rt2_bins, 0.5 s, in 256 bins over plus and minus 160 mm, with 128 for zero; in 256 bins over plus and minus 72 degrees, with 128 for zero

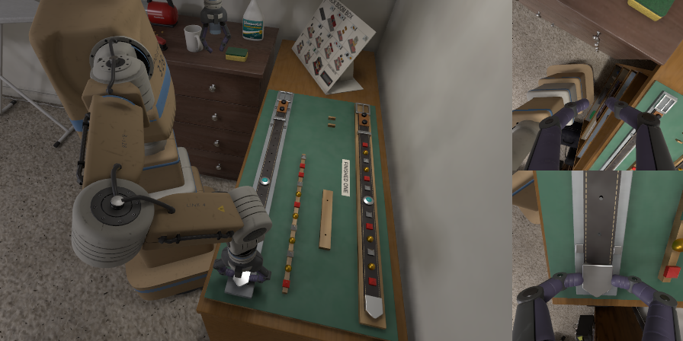R 183 -554 30, 0 0 -100, 87 -49 0, 35, tips 0 -26 130, 0 25 130. L 308 235 213, 0 0 -100, 100 1 0, 25, tips 0 21 146, 0 -20 147. Base. Camera 102 -813 757, 23 61 -76, 95 -31 4

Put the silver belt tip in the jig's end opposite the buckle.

0 128 128 124 128 128 128 214 128 128 128 128 128 128 128 128 128 128 128 128 205 128 128 128 128 128 128 128 128 128
